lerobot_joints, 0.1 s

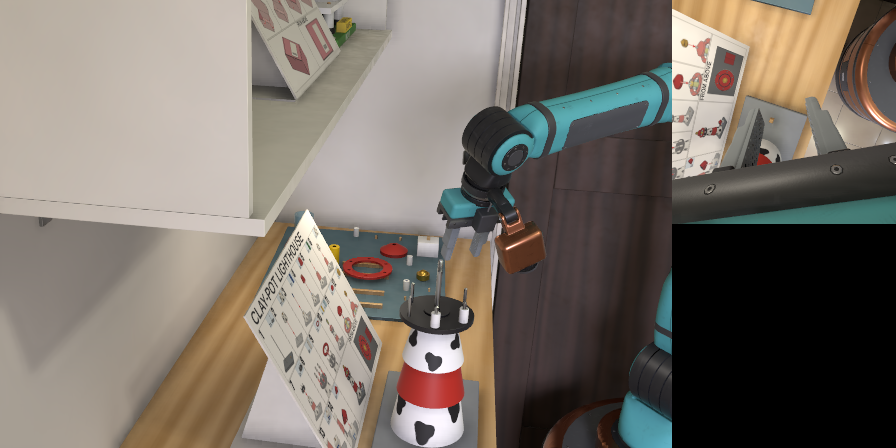R joints -63 -5 101 -19 87 -79, 367 444 1009, 27 -19 -94, -59 -81 0, 44. Camera -151 1630 1557, 51 -78 -37, -83 -56 3
{"j1.pos": -63.3, "j2.pos": -4.9, "j3.pos": 101.2, "j4.pos": -19.4, "j5.pos": 86.9, "j6.pos": -78.9, "grip.pos": 40}

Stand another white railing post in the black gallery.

{"j1.pos": -56.3, "j2.pos": -6.7, "j3.pos": 106.5, "j4.pos": -20.0, "j5.pos": 81.3, "j6.pos": -84.3, "grip.pos": 40}
